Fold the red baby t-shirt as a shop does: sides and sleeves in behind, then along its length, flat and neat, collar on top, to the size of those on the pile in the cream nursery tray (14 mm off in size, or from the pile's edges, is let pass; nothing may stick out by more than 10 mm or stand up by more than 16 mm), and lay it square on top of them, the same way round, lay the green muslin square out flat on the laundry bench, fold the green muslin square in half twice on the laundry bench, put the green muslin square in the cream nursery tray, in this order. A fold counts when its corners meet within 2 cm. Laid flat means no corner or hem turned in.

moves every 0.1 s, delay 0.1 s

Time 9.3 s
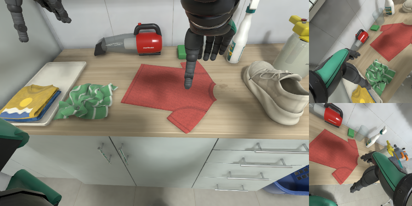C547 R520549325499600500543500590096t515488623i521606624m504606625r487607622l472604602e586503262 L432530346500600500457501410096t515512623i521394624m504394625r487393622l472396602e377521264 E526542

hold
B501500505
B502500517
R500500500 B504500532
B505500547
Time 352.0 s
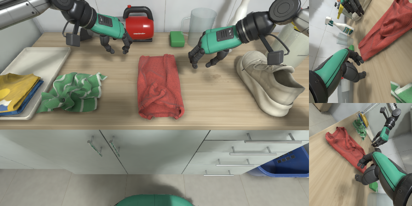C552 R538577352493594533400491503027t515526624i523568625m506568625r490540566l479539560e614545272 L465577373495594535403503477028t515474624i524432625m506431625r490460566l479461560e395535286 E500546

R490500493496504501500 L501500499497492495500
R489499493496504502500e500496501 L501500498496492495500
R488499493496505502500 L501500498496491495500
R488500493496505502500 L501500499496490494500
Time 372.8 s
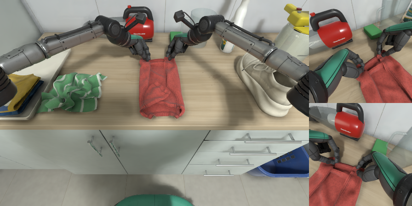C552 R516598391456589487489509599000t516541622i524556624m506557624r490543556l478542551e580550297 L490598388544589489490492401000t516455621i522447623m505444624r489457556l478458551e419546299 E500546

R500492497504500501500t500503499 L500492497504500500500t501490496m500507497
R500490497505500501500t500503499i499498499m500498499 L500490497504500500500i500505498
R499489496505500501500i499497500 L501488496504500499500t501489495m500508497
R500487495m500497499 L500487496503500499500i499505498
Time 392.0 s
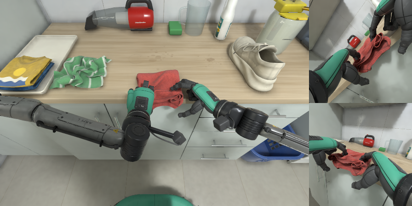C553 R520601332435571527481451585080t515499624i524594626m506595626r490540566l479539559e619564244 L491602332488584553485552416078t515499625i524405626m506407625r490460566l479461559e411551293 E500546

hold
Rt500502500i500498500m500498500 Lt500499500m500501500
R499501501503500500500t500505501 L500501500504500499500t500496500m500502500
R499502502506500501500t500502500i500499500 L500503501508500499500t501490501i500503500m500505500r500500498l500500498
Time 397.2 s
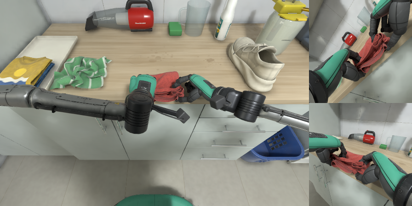C552 R519598338437575519481461590018t515530624i524564625m507563625r490541565l479539559e620555255 L492598337485591539484537408019t515470624i524436625m506437625r490460565l478460559e410548294 E500546

R499499502t501507498i499498499m500498499r500499500 L501498502t500495499i499501500m500503499
R500499502t502516495i499493498m499493497r500500497l500501498 L501499502t501487497i499504499m500506498r500500497l501500498
R500499502t502521493i498490497m499490496l501500497 L500499502501500499500t502481494i499508498m499509497
R500498503501500500500i499492498r500500497l501501497 L500499501502500499500m499508497r500500497l501499497
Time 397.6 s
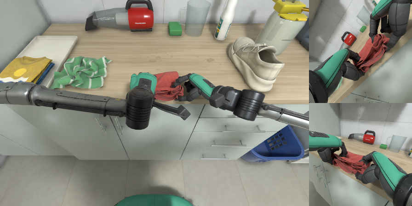C552 R519597339437575519480461590008t516537623i523560624m506561624r490540564l479539558e620555256 L492598338485591538484536408010t516463623i523438624m506440624r490460564l479460558e410548294 E500546

R499499502502500500500t500507498i500497499m500496499r500500497l501501498 L500500501504500499500t501488495i499507498m500508497r500500497
R500499502504500501500t500502500i500499500m500499500l501500498 L500500501505500499500t501488496l500500498e501500501
R499500501507500502500m500498500r500500497l500500498 L500500500508500499500r500500497l500500498
R499500501508500502500t500504499i500497500r500500497l500500498 L501500500510500498500i499506498m499508497r500500497l500500498
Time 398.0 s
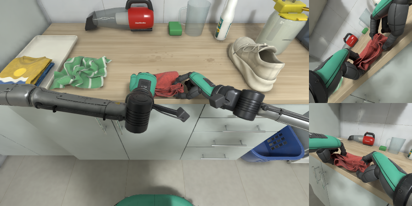C553 R519597340436574522481457588006t516538623i523560624m506559624r490540561l479540555e619556256 L492597339486589544485542411005t516460622i523440624m507441624r490460561l479460555e410547294 E500546

R500500500506500501500t500505498m500497499l500500498 L501500500507500498500t501487495i499507498l500499498
Rr500501497l500501498 L500501500r500499497l500499498
R499500500t500505499m500497499l500501498 Ll500499498
Lm500509497l500499498
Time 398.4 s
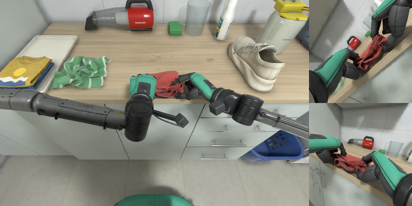C553 R519597340435571527481451585006t516538623i524559625m506559624r490541558l479540552e619561253 L492597339488585551485549414004t515460622i523440624m506441625r490459558l478459553e411549294 E500546

Rr499501499l500501499 Lr500499499
Ri499497499m500497499 Li499507498
Ri499496499m500496499r500501499 Lm499509496r499499499
Rr500502499 Li499508498r499499499
Rt500506498 Lt502486495
hold
Lm500509496
hold
Li499508497m500510496
hold
L499500501t502485494
hold
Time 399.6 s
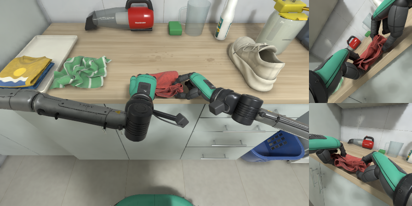C553 R518597340435571527481451585005t516538623i523559625m507558625r490543556l478542551e618561253 L492597339488585551485549414004t515461623i523441625m506442625r490457556l478458551e411549294 E500546

hold
hold
R500497500499500500500 L499498500
R500495500 L500495500
R500493501 L500493501501500500500
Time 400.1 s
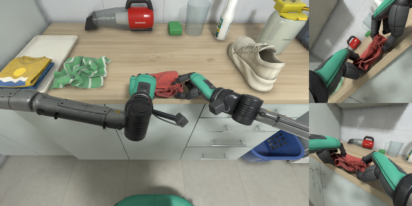C553 R518596340435571527482451585005t516538623i523559625m507558625r490543556l478542551e619560253 L492597339488585551485549414004t516461623i523441625m507442625r490457556l478458551e410549294 E500546

R500492502499500499500 L500492501
R500490502 L500490502501500500500
R500489502499500500500 L500489503
R500488503498500500500 L500488503501500500500e500491502
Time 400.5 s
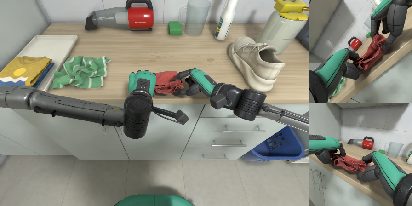C553 R518593341436572526481452586005t516538623i523559625m506558625r490543556l478542551e619557255 L492593340488585552485550415004t515461623i523441625m507442625r490457556l478458551e410548294 E500546

R500486504 L500486504
R501484506497500499500 L500485505499500500500
R500483507494500499500 L500484507497500501500
R500482510493500498500 L500482510496500501500
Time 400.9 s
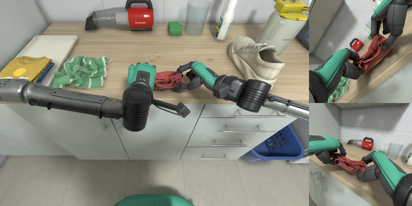C553 R519587342436573523481456588005t516538623i523559625m506558625r490543556l478542551e620553257 L492588342488584552485550415004t515461623i523441625m507442625r490457556l478458551e409544294 E500546

R500481513492500498500 L500480512495500501500
R500479514491500498500 L500480513494500501500
R500478513491500498500t500507498i499496499m499496499 L500480513494500501500e501485502
R500479511491500498500t500506498 L500479510494500501500
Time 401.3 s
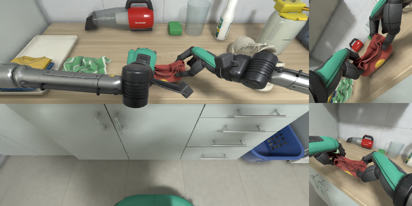C553 R519579347438577514480467592005t516538623i523559625m507558625r490543556l478542551e619544264 L492580347486588545485543411004t516461623i523441625m507442625r490457556l478458551e409540295 E500546

R500480508491500498500i500496499 L500479508494500501500
R500481506492500498500 L500482506494500501500
R500481506493500498500t500507498 L500482506495500501500
R500482505494500499500e495490509 L500483505496500501500
